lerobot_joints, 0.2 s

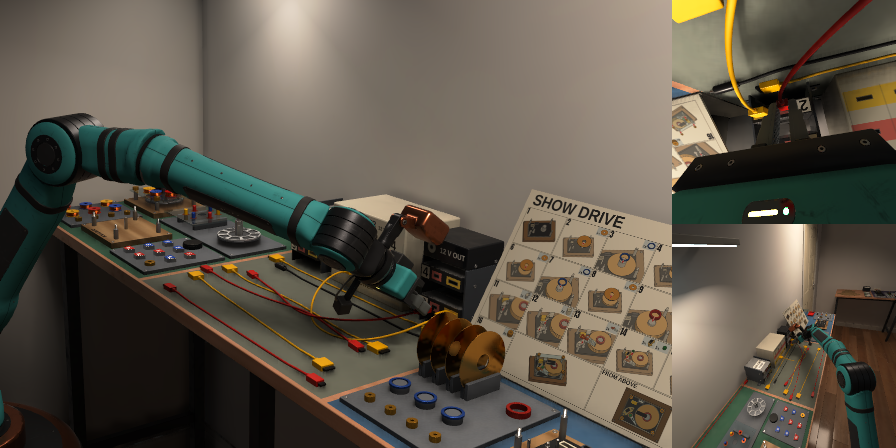R joints 76 29 74 50 59 -81, 432 -898 51, 73 -20 -65, 27 96 0, 13. Camera -761 -1619 576, 77 58 -27, 61 -79 3
{"j1.pos": 76.3, "j2.pos": 29.3, "j3.pos": 74.1, "j4.pos": 50.5, "j5.pos": 59.2, "j6.pos": -81.2, "grip.pos": 12}

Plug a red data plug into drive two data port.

{"j1.pos": 75.8, "j2.pos": 29.8, "j3.pos": 73.5, "j4.pos": 50.3, "j5.pos": 58.9, "j6.pos": -80.7, "grip.pos": 0}
